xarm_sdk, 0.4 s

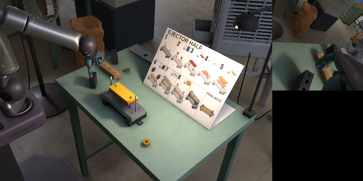R 422 -74 104, 1 1 -100, 70 71 2, 80, tips 15 -1 124, 24 94 126, 6 95 126, -10 40 66, -21 39 59. Base. Camera -164 -1069 918, 50 58 -64, 76 -65 0
arm.set_servo_cartesian([421.7, -73.9, 103.9, 179.1, 0.1, 135.2])
arm.set_gripper_position(712)
arm.move_thumb(15.2, -0.8, 124.3)
arm.move_index(24.1, 94.4, 125.6)
arm.move_middle(5.9, 94.7, 125.8)
arm.move_ring(-9.7, 39.9, 66.0)
arm.move_little(-21.3, 38.9, 59.5)
base.move(0.0, 0.0, 0.0)

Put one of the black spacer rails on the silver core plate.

arm.set_servo_cartesian([421.7, -64.6, 83.7, 178.6, 0.0, 137.2])
arm.set_gripper_position(714)
arm.move_thumb(15.3, -0.6, 124.4)
arm.move_index(24.1, 94.6, 125.6)
arm.move_middle(5.9, 94.8, 125.7)
arm.move_ring(-9.8, 39.9, 66.3)
arm.move_little(-21.1, 38.9, 59.5)
base.move(-0.1, -0.2, 0.0)
